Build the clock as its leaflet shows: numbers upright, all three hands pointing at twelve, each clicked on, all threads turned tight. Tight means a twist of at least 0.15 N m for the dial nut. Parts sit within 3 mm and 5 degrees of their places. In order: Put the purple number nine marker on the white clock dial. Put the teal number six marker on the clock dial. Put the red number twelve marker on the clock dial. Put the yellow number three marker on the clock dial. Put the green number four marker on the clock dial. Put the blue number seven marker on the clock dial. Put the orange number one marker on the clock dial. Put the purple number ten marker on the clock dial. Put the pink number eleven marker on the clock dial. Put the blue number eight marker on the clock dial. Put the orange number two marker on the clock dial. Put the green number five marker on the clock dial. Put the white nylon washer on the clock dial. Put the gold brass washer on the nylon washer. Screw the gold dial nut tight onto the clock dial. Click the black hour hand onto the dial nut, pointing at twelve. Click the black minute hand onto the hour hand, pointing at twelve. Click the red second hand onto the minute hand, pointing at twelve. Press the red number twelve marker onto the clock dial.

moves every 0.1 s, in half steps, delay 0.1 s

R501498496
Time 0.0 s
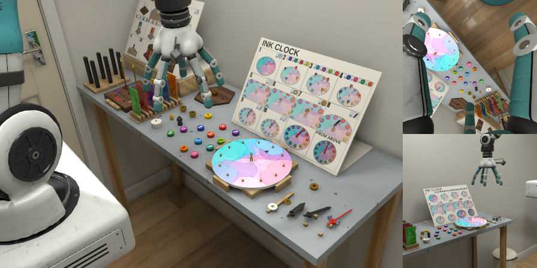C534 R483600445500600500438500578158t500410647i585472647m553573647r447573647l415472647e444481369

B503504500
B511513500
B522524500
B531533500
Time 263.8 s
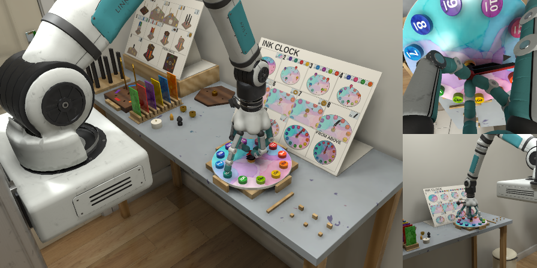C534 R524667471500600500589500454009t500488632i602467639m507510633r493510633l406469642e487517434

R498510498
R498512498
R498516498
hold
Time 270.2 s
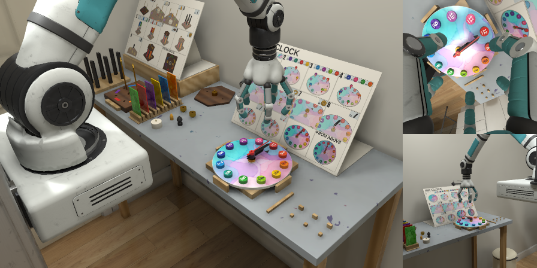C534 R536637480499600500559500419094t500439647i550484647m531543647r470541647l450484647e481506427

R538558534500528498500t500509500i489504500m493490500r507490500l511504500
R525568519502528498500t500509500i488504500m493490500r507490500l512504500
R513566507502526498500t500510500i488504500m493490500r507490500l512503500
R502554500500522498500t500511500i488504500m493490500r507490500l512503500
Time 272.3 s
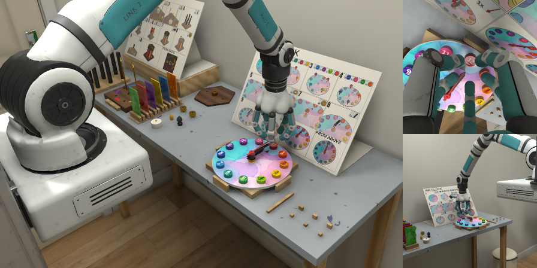C534 R542662486500600500533500406038t500473646i525492647m516522646r484522647l474492647e492526437

R500520498
R500524498
R498524498
R499522496
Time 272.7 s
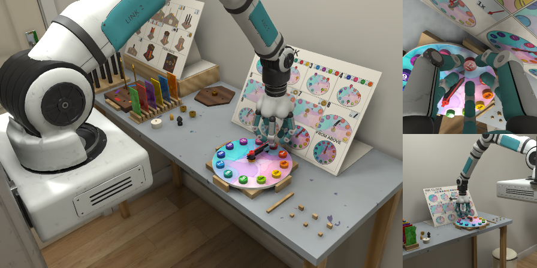C534 R542667486500600500533500406038t500473646i525492647m516522646r484522647l474492647e493529438

R501518496
R500512498
R500506498
R498504498
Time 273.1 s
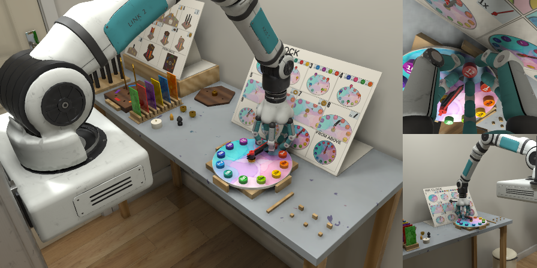C534 R542671486500600500533500406038t500473646i525492647m516522646r484522647l474492647e494532439

hold
hold
Rt500501500i498500500m499499500r501498500l502500500
Rt500505500i495501500m497496500r503496500l505501500
Rt500508500i492503500m495493500r505493500l508502500
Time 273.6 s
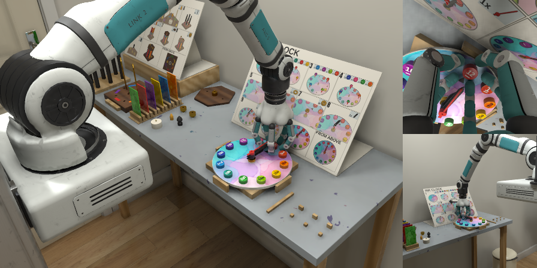C534 R542671486500600500533500406036t500474646i524492647m515521646r485521647l475492647e494532439

Rt500510500i490504500m494491500r507491500l510503500
Rt500510500i497501500m494491500r505494500
Rt500502498i492503495m497495496r504495496l506502496
Rt500501497i491503494m497496495r504495494l506502495
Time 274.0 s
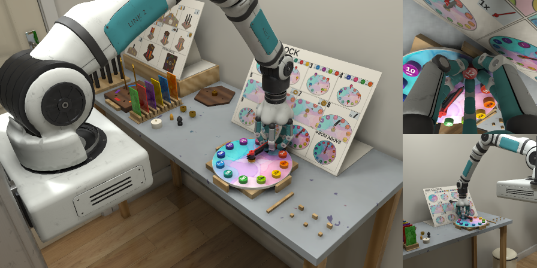C534 R542671486500600500533500406021t500482647i518494647m512515648r489516648l482494647e494532439

R500500498500492500500t500502496m496495494r504494494l506502495
R500498498500482500500t500504497m495495496l506502496
R498496498500478500500t500505497i493502496m495495496r505493496l508503495
R498496498500480500500i492502495m495494495r506493495l509504494
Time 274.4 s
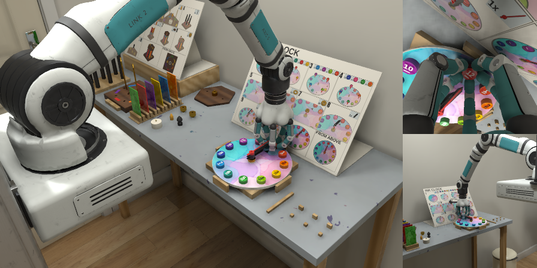C534 R542671486500600500543500410021t500482645i517495645m510515645r488515645l483493645e494532439

R501496496500488500500t500506497i491502495m495492495r507492495l510505494
R501496496t500506497i490502495m495491495r508491494
Rt500507496i489502494m494490494r509491493l511506493
Rt500508495i487503493m493490493r509490492l512507492
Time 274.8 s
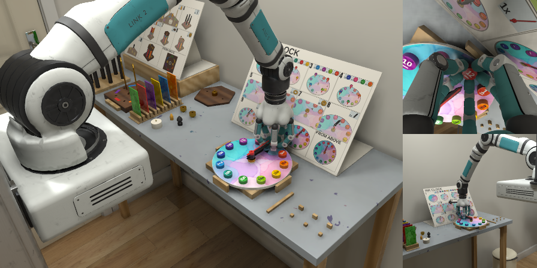C534 R542671486500600500548500412020t500482644i517495645m510515644r489514645l483494645e494532439

Rm492489493r510489492l514507492
Rt500509495i485504492m492488492r510488491l515507491
Rt500510495i484504491m491487491r511487491
Rt500511494i483504490m490486490r511486490l517507489
hold
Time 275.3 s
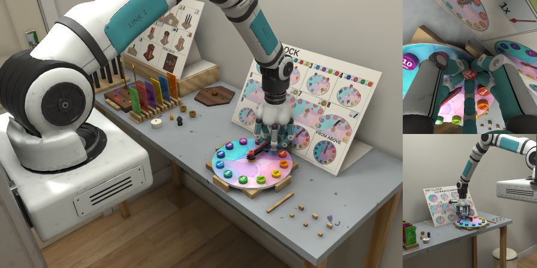C534 R542671486500600500548500412019t500483644i516494645m510514644r489514645l483494645e494532439

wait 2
R500496498500494500500
R500498498500488500500
R500502498
R500504498t500512493i482505489m490485489r513485488l518508488
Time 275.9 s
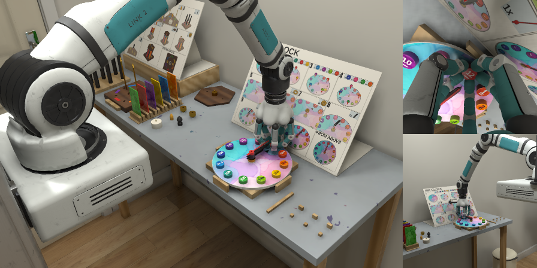C534 R542671486500600499552500415019t500482644i516494645m510514644r489514645l483494645e494532439

R498506498t500514492i479506487m488483487r514483486l521509486
R499510496t500516490i477507484m486480484r516480483l524510483
Rt500517489i475507483m485480483l525510482
hold
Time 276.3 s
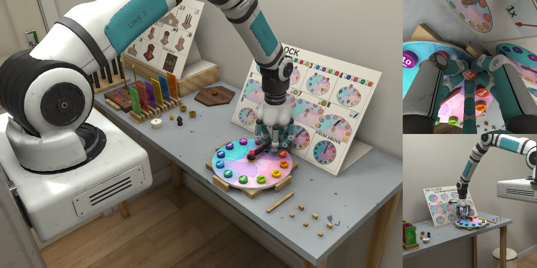C534 R542672486500600500552500415019t500483644i516495644m510514644r489514644l483494644e494533439

hold
R499502496
R499494496t500513493i481505489m489484489r513484488l519508488
Rt500504498i493502497m496494497r505494497l507503497
R498494498t500499500i500500499m500501500r499500500l499500500
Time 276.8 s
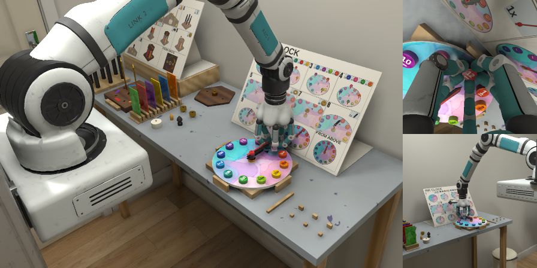C534 R542671486500600499552500415019t500483644i516494645m510514644r489514644l483495644e494532439

Ri500500499
Ri500500499m500500499r500500499
Rt500500499i500500499m500500499r500500499l500500499
Rt500498499i502499499m501502499r499502499l498499499
Rt500497499m501502499
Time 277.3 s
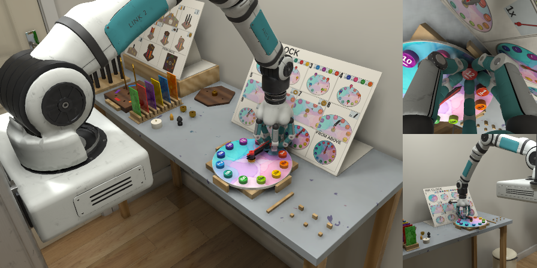C534 R542671486500600499552500415024t500481644i518494645m511516644r488516645l481494645e494532439

Ri502499500
Rt500498501i504499501m502502501r498503501l497499501
R501498496500502500500t500497502i505499502m503503502r498503502l496499502
R501498496500512500500t500496503r498504502l496499502
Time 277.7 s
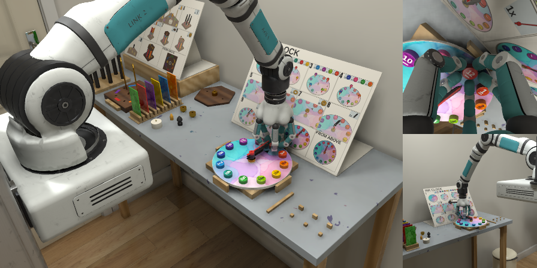C534 R542671486500600499552500415029t500478644i521493644m513518644r486518645l479493644e494532439

R500496498500522498500i503499502m502503502
R500496498500526498500t500497501i502499501l498499501
R498494498502526500500m501502501
R499488496502516500500
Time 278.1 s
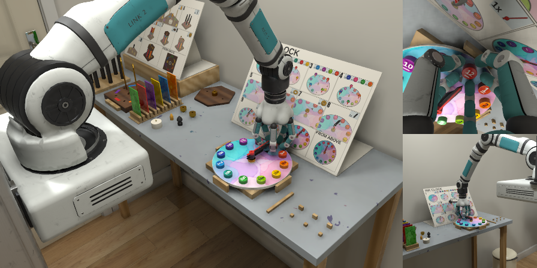C534 R542671486500600500538499407036t500474646i525492646m515521646r485521646l475492646e493531439

R500480498500506500500i501500500
R500472498l499500500
R500466498
R498462498
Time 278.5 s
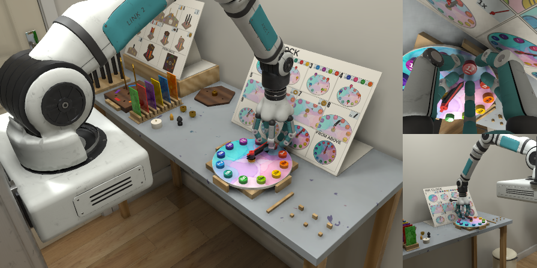C534 R542666486500600500533500406037t500473646i526492646m515522646r485521646l475491646e492528437

R498460498
R500458498
R500454498
R499440496
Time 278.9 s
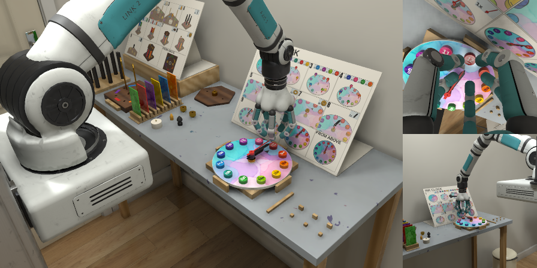C534 R542658486500600500533500406037t500473646i526492646m515522646r485521646l474491646e490522435

R497422493
R488412486
R474412475
R455428459
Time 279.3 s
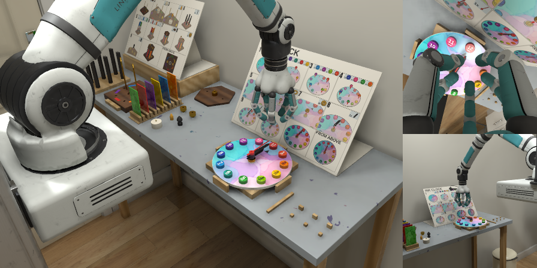C534 R540641484500600500533500406037t500473646i526492646m515522646r485521646l474491646e484510429

R439452446
R429476436
R427490433
R433496436
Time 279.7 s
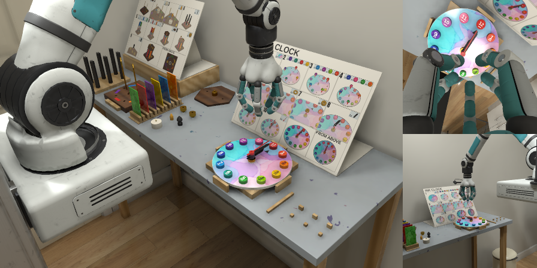C534 R527633472501600500533500406037t500473646i526492646m515522646r485521646l474491646e474497420

R439498444
R450498454
R464498467
R481498482
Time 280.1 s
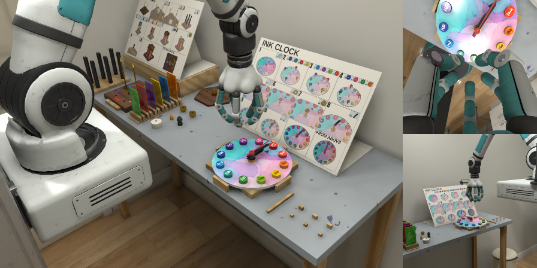C534 R515632462501600500533500406037t500473646i526492646m515522646r485521646l474491646e468491415

R493500493
hold
hold
hold
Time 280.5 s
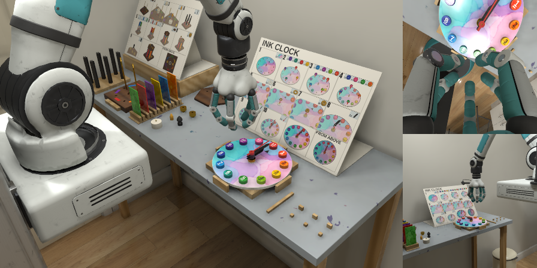C534 R513633461500600500533500406037t500473646i526492646m515522646r485521646l474491646e468491415

hold
hold
hold
hold
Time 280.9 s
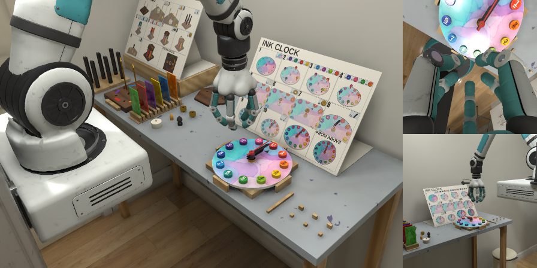C534 R513633461500600500533500406037t500473646i526492646m515522646r485521646l474491646e468491415

hold
hold
hold
hold
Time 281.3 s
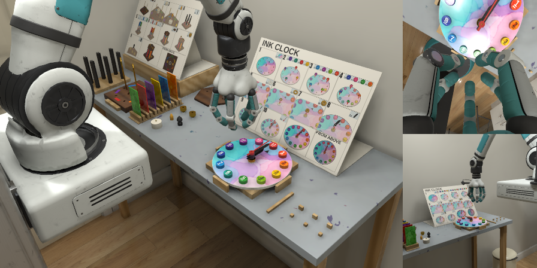C534 R513633461500600500533500406037t500473646i526492646m515522646r485521646l474491646e468491415

done
